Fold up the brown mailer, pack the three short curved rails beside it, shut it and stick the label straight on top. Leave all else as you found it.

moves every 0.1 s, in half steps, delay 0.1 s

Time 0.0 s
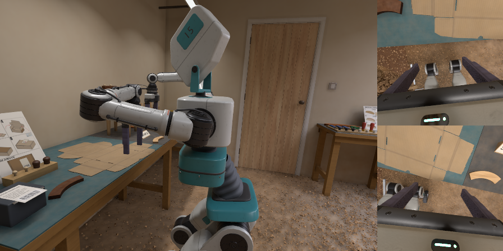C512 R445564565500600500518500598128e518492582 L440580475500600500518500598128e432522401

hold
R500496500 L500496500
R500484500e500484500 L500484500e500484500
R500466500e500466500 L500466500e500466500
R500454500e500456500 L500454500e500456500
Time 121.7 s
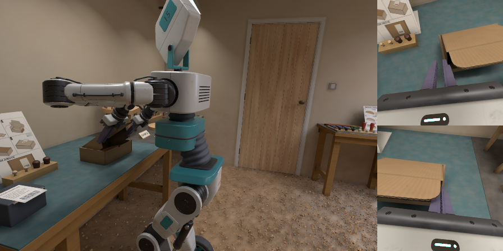C512 R407585554433571521533503594002e473530611 L392577489447582522542503591016e401510403

L487422483473574490540e548442422
R500508502 L489422485473576492540e538452449
L494424490473578492540e521462480
L501424506471582492540e496464518
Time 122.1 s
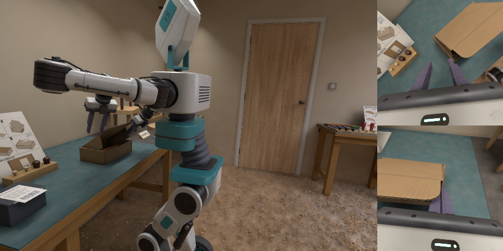C512 R407585554433571521533503594002e473530611 L390560485468590529584513552066e409499391

L508434530470586489532e473460560
L522466560468590489500
L534492587473578492500
L542508607482548496500
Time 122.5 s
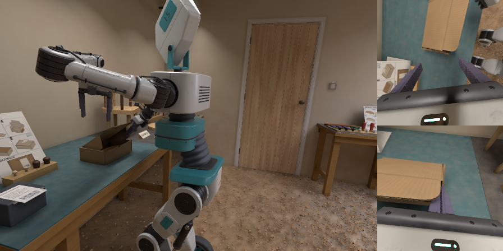C512 R407585554433571521533503594002e472530611 L393548495493598520599510487108e401491411

L543524612492522498500e475488624
L541556601498508500500e484506601
R500508502499502494514 L531590574e488526575
L517622536e486550534
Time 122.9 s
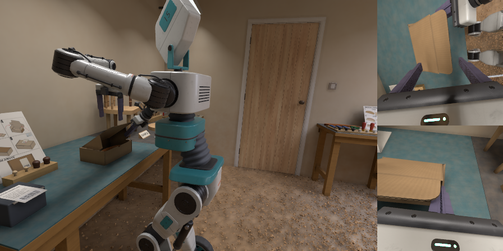C512 R407585554433571521533503594002e472530611 L402557518498599514595506470108e396492435

R506500499 L507616508e488554508
R523472491 L503566497
R536458502498496491500 L501520496502500500500
R536472543499484477500
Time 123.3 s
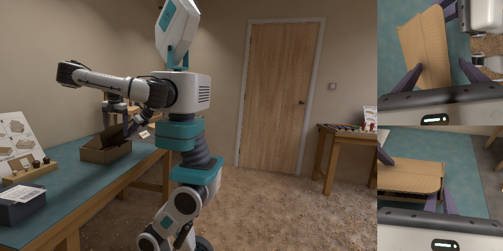C512 R411582553435573521533502594016e473528613 L404575520497599515595507470109e395500436

R520486570507466467500e590430556 L503508497
R488490567521444468500e568426537 L509520496
R461492557533426472500 L516530493
R452494553538418476500 L516536493498500500500
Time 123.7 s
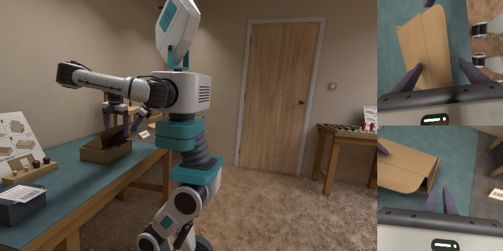C512 R411578566448585511500487599016e488514621 L405577520497599515595508470109e394501436

R450494553538418476540 L514540493496498501500
R445498547540416476540 L513540495491498502500
R438502540540414476540 L511540494485498503500
R432508528540412476540 L507536497485498503500
